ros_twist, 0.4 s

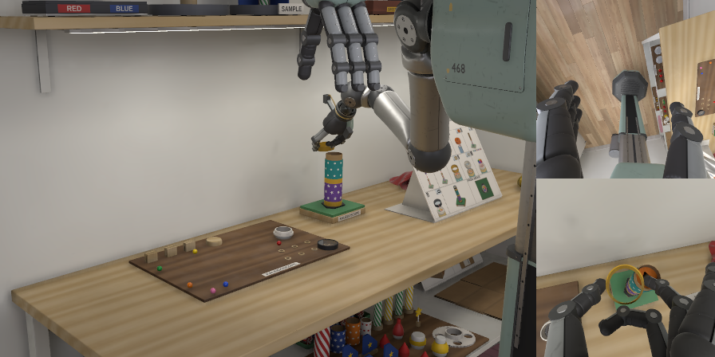R -31 -846 239, 0 -69 -73, -98 -15 15, 52, tips 0 -37 145, 23 104 128, 0 33 147, -23 -22 98. L 475 99 552, 0 0 -100, 0 -100 0, 126, tips 0 76 145, 23 -74 147, 0 -74 147, -23 -74 147. Base. Camera 894 872 634, -38 -89 -25, -92 39 0

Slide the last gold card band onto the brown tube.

right_twist: {linear: {x: -0.083, y: -0.051, z: -0.021}, angular: {x: 0.04, y: 0.02, z: -0.08}}
right_gripper: {position: 0.037}
right_thumb: {thumb_x: 0.000, thumb_y: 0.000, thumb_z: 0.000}
right_index: {index_x: 0.000, index_y: 0.000, index_z: 0.000}
right_middle: {middle_x: 0.000, middle_y: 0.000, middle_z: 0.000}
right_ring: {ring_x: 0.000, ring_y: 0.000, ring_z: 0.000}
left_twist: {linear: {x: 0.000, y: 0.000, z: 0.000}, angular: {x: 0.00, y: 0.00, z: 0.00}}
left_gripper: {position: 0.126}
left_thumb: {thumb_x: 0.000, thumb_y: 0.000, thumb_z: 0.000}
left_index: {index_x: 0.000, index_y: 0.000, index_z: 0.000}
left_middle: {middle_x: 0.000, middle_y: 0.000, middle_z: 0.000}
left_ring: {ring_x: 0.000, ring_y: 0.000, ring_z: 0.000}
cmd_vel: {linear: {x: 0.000, y: 0.000}, angular: {z: 0.000}}
